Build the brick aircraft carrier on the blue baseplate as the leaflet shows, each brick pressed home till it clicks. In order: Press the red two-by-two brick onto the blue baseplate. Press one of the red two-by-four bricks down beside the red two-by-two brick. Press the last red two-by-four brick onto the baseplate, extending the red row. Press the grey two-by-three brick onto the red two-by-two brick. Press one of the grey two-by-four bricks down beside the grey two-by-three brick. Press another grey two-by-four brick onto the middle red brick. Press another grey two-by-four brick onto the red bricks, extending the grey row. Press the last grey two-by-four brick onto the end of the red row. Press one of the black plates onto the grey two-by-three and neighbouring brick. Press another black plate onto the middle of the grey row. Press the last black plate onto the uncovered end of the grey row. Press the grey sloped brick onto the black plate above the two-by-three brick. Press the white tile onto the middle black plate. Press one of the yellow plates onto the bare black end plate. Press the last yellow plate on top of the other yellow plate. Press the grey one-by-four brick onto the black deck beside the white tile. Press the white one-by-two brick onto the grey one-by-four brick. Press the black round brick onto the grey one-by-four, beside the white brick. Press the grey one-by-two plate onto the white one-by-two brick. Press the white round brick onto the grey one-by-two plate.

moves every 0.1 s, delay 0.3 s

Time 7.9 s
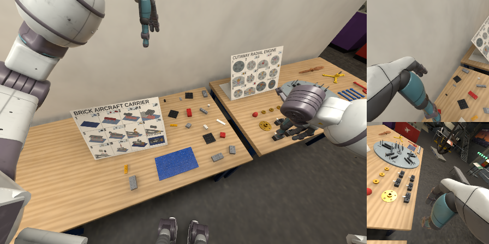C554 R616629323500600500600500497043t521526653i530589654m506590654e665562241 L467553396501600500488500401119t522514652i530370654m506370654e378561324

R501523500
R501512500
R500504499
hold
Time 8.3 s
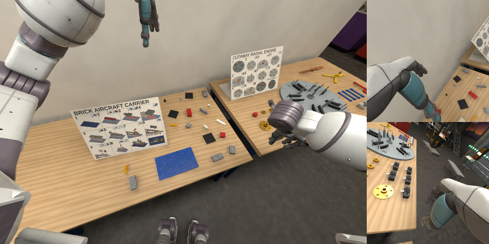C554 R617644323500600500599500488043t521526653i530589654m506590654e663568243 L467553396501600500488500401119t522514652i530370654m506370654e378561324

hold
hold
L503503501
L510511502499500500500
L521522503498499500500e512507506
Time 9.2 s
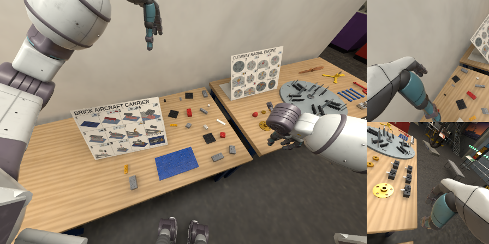C554 R617645323500600500599500489043t521526653i530589654m506590654e663569243 L473559397501600498489498401119t522514652i530370654m506370654e383564326

L565568490499499501500e538524511
L569571484499500501500e541525510
L572574476e544526508
L572575469501501500500e545527505
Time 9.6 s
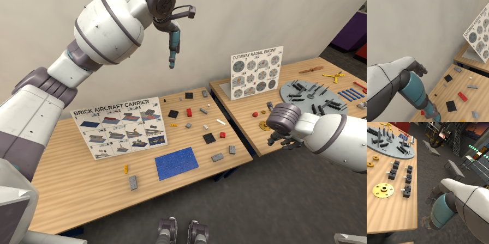C554 R617645322500600500599500489043t521526653i530589654m506590654e663569242 L496583395499600495491495401119t522514652i530370654m506370654e397573331

L570571463502502500500e545526502
L565567458502503500500e544525500
L560562455502503499500e541524498
L554554455502503498500e537521496
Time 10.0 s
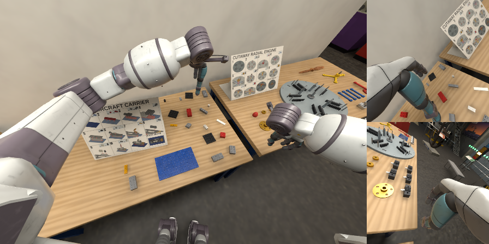C554 R617645322501600500599500489043t521526653i530589654m506590654e663569242 L526614385497600495490494401119t522514652i530370654m506370654e417584334

L546546457502504498500e533518495
L538537462502504498500e527515495
L529529468502503498500e522512496
L520521476501502498500e515509496
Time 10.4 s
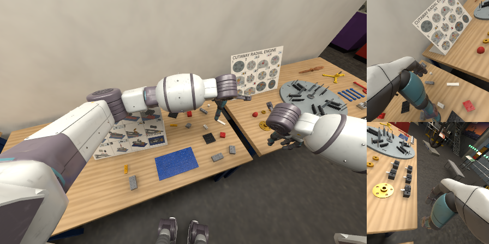C554 R617645323500600500599500489043t521526653i530589654m506590654e663569243 L551640366498600497486497401119t522514652i530370654m506370654e434593333

L512512486e508505497
L505504494500501499500
L501501499
hold
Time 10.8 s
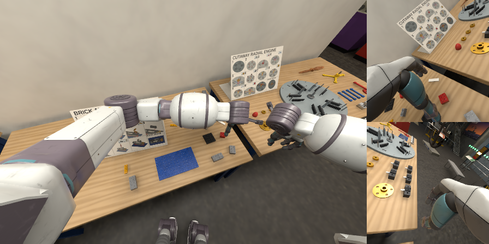C554 R616645323500600500599500489043t521526653i530589654m506590654e663569243 L562651354500600500482500402119t522514652i530370654m506370654e441597332

hold
hold
hold
L500501500t500498501i500502501m500503500
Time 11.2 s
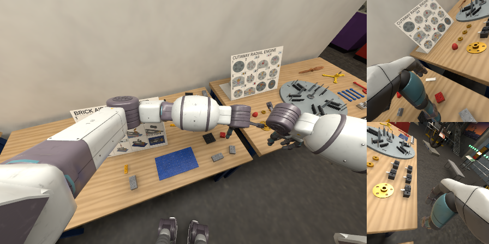C554 R617645323500600500599500489043t521526653i530589654m506590654e663569243 L563652353500600500481500402119t522514652i530370654m506370654e441597332

L500502500t500494501i500506501m500506500
L500503500t500491501i500509501m500509500
L500503500t500490501i500510500m500511500
L500504500t500489500i500510500m500511500
L500505500t499489500i500510500m500511500
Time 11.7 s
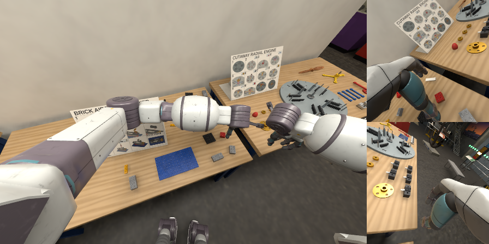C554 R617645323500600500599500489043t521526653i530589654m506590654e663569243 L563653353500600500481500402112t522508653i530377655m506375654e441597331

L500506500t499489500i500510500m500511500
L500506500t500489500i500511500m500511500
L500506500t500489500i500511500m500511500
L500507500t500490500i500511500m500511500
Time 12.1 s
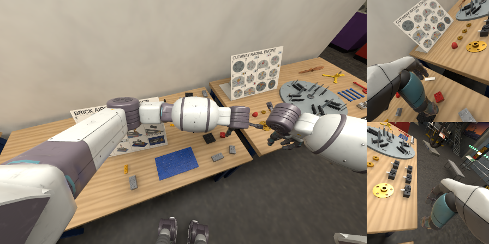C554 R617645323500600500599500489043t521526653i530589654m506590654e663569243 L563655353500600500481500402085t521495653i530390655m506389654e441598331

L500507500t500491500i500511500m500512500
L500507500t500491500i500510500m500511500
L500507500t500491500i500505500m500505500
L500507500t500498500i500504500m500503500
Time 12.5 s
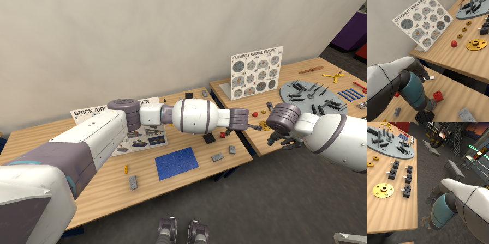C554 R617645323500600500599500489043t521526653i530589654m506590654e663569243 L563658353500600500481500402059t521482653i530403655m506403655e441600330

L500507500t500497500e500500500
L500506500i500503500m500502500
L500505500t501490498i500507498m500504499
L500505500t500499500i501500500m500501500
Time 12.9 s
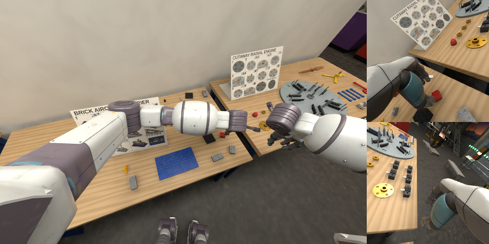C554 R617645323500600500599500489043t521526653i530589654m506590654e663569243 L563661353500600500481500402046t521476653i530410655m506409654e441601329

L500505500i500498500m500499500
L500505500
L500505500
L500504500
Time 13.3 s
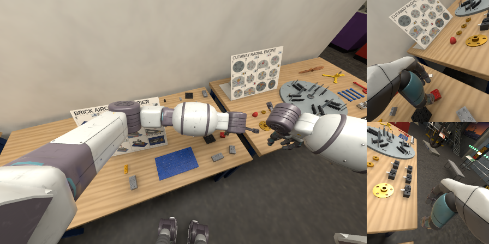C554 R617645323500600500599500489043t521526653i530589654m506590654e663569243 L563663353500600500481500402040t521472653i530412654m506411654e442602329

L500504499
L500503499
L499503500
hold
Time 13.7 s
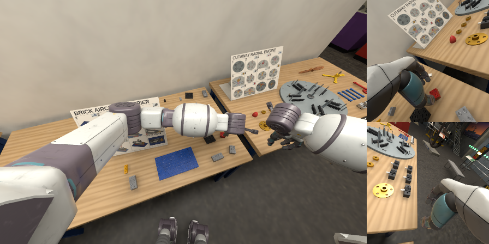C554 R617645323500600500599500489043t521526653i530589654m506590654e663569243 L563665353500600500481500402043t521474653i530410654m506410654e442602328

L500501500
hold
hold
hold
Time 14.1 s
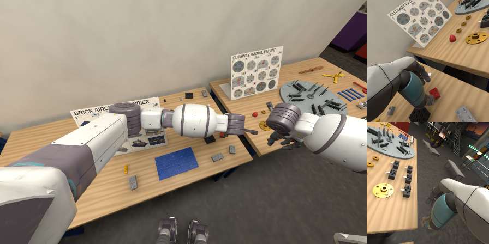C554 R617645323500600500599500489043t521526653i530589654m506590654e663569243 L563665353500600500481500402043t521474653i530410654m506410654e441603328

L500505500
L500509499
L499511498500499500500
L500511499e501503499
L500514499
L500516499t500498500i500501500m500501500
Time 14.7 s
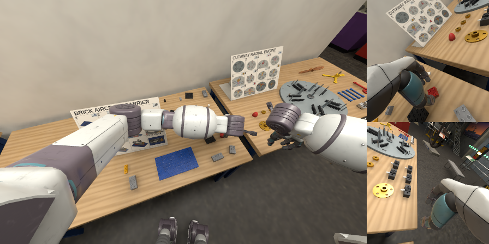C554 R617645323500600500599500489043t521526653i530589654m506590654e663569243 L563668353500600500482500402043t521474653i530410654m506410654e442604327

L500513500t500494500i500505500m500505500
L500510500
Lt500495500i500505500m500505500
Lt500496500i500505500m500505500
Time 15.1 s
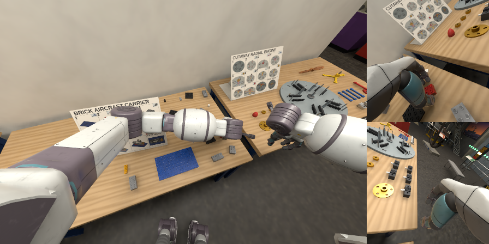C554 R617645322500600500599500489043t521526653i530589654m506590654e663569242 L563674352500600500482500402040t521472653i530412654m506411654e442606326

L500500500t500496500i500504500m500505500
Lt500499500i500505500m500505500
Lt500495498i500503499m500501499
Lt501484495i500509497m500504498
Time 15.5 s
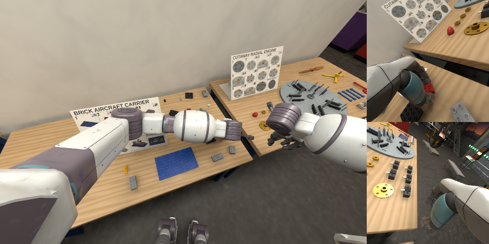C554 R617645322500600500599500489043t521526653i530589654m506590654e663569242 L563676353500600500482500402029t521467654i530418655m506418655e442607325

Lt503473491i500515495m500507497
Lt503471491i500517495m500509497
L500498500
L499491499500499500500i499518495
L496483498500498500500i499518494e497493504
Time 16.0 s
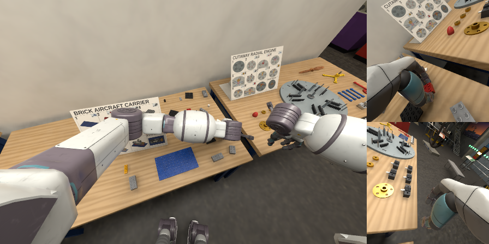C554 R617645322500600500599500489043t521526653i530589654m506590654e663569242 L563676352500600500482500402026t522465652i530419654m506418654e442607325

L487478492501495500500e490494504
L477477484501493500500e483497501
L466482477500491500500e476503496
L460483474500490500500e472504494
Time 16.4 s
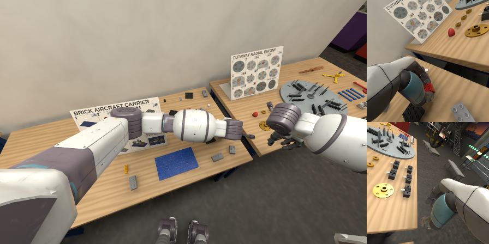C554 R617645323500600500599500489043t521526653i530589654m506590654e663569242 L562671352500600500484500401026t522464653i529418654m506418654e440605326

L457490471499490501500e471507491
L457493470500490501500e471508489
L457496470500490501500e471508487
L456499470500490501500e471509486
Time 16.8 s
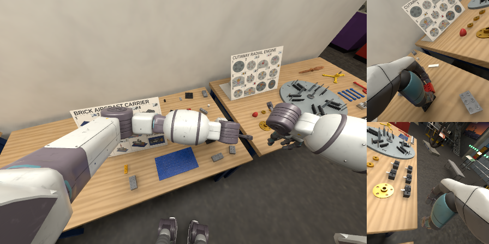C554 R617645322500600500599500489043t521526653i530589654m506590654e663569242 L547663342502600501498501400026t522464653i529419654m506418654e428607324

L455503470499490501500e471509484
L456505471499490501500e471510483
L458507472500490502500e472510481
L460511473500491502500e474510480
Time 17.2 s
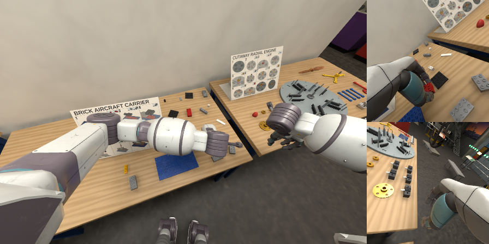C554 R617645322500600500599500489043t521526653i530589654m506590654e663569242 L529661329502600502512502401026t522464653i529419654m506418654e415610318

L467514477500491501500e478510481
L474518482500492501500e484510483
L485518490500495501500
L494516496499497501500
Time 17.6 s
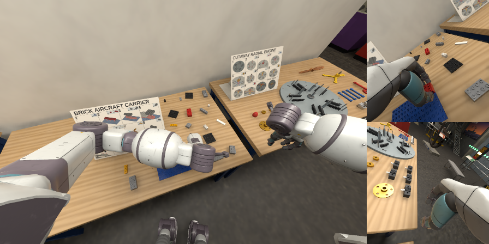C554 R617645323500600500599500489043t521526653i530589654m506590654e663569242 L511664318501600502526502403026t522464653i529419654m506418654e403614309

L499510499
Lt502474491
hold
hold
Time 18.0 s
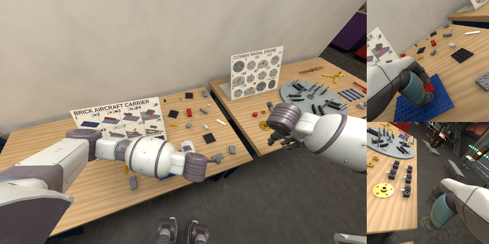C554 R617645322500600500599500489043t521526653i530589654m506590654e663569242 L506671314500600502533501406026t522464653i529419654m506418654e401617305

L500502500500501500500
L500504500
L500504500501501500500
L500503499
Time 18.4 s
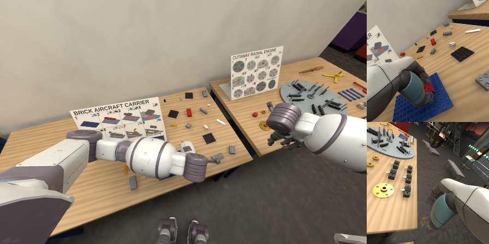C554 R617645322500600500599500489043t521526653i530589654m506590654e663569242 L506671314500600502533501405026t521464652i529419654m506418654e401617305

L499502499
hold
L500501500
L501500500
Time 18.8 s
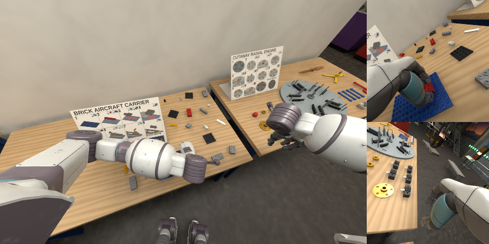C554 R617645322500600500599500489043t521526653i530589654m506590654e663569242 L506673314500600502531502405026t521464652i529419654m506418654e400617305

L502500500
L502501501
L500501502
hold
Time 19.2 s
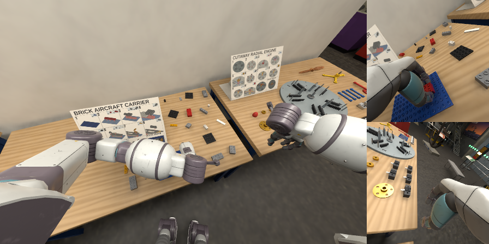C554 R617645322500600500599500489043t521526653i530589654m506590654e663569242 L506673314500600502531502405026t521464652i529419654m506418654e401618305

hold
L499502499
L499507499
L499511498e500500499
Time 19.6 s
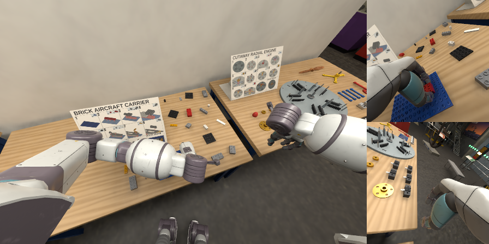C554 R617645322500600500599500489043t521526653i530589654m506590654e663569242 L506673314500600502532502405026t521464652i529419654m506418654e401618305

L499511498
hold
hold
hold
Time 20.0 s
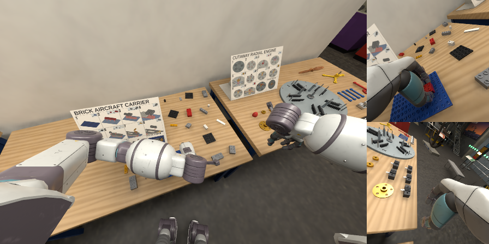C554 R617645323500600500599500489043t521526653i530589654m506590654e663569243 L506675315501600503532502405026t521464652i529418654m506418654e401617305

L499506499t502480494i500514496m500507497
L499502499t501493498i500505499m500503499
L499500499500500501500t500501500i500499500m500500501
L499499499m500499500
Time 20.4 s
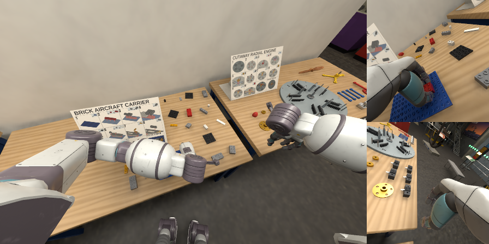C554 R617645323500600500599500489043t521526653i530589654m506590654e663569243 L506674314501600502531502405026t521463652i529418654m506417654e400617305

Li500499500
L500497500t500500499i500499500m500499500
L500490500t500501500i500498500m500498500
L500482502
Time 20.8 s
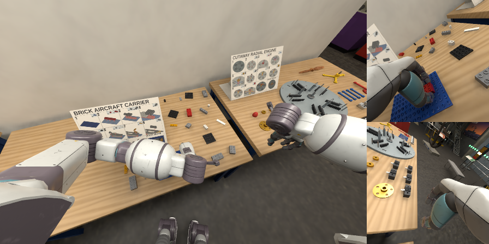C554 R617645322500600500599500489043t521526653i530589654m506590654e663569242 L505674314500600502531502405030t521466652i529416654m505416654e400617305

L496481510499500500500t500502501e495489508
L492485517498500500500t500502501e490486509
L492495518t500502501e489489504
L494506512499500500500t500502500e492495500
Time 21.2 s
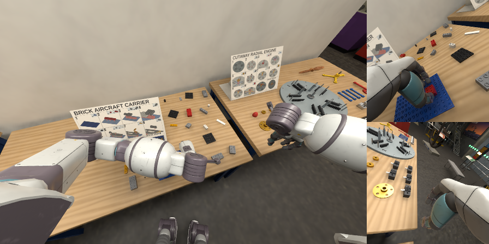C554 R617645323500600500599500489043t521526653i530589654m506590654e663569243 L505668316500600502531502405033t521467652i529414654m505414655e400615306

L498509506
L499509501
L500510499
L500513499
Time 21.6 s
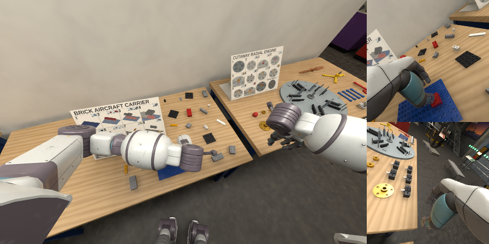C554 R617645322500600500599500489043t521526653i530589654m506590654e663569242 L502668321500600500531500405035t521469653i529414654m505414655e397612307

L499512499t501501501
L498513499
hold
hold
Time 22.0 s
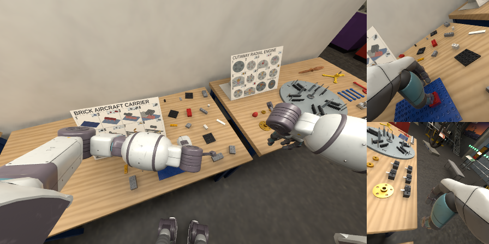C554 R617645323500600500599500489043t521526653i530589654m506590654e663569243 L503671321501600500531499405035t520469652i529414654m505414655e396613307

L499509501t501505502
L499503502
L499497502t501506502e503498504
L500491501e503496506
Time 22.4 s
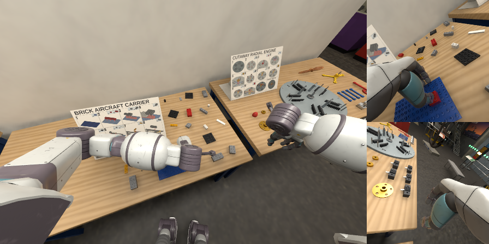C554 R617645323500600500599500489043t521526653i530589654m506590654e663569243 L503671321502600498531498405033t521467652i529414654m505414655e395613306

L500491501t501504501
L500496500t500499499
hold
Lt499497499
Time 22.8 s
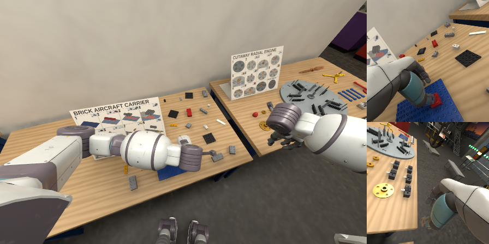C554 R617645322500600500599500489043t521526653i530589654m506590654e663569242 L502668321500600500531500405039t522473654i529414654m505414655e396612307

L500499501500499500500t499500500i501499500m500499500
L501492504500496500500t499503500i501496500m500496500
L501485508500492500500t500503500
L501485513500490500500e511498507
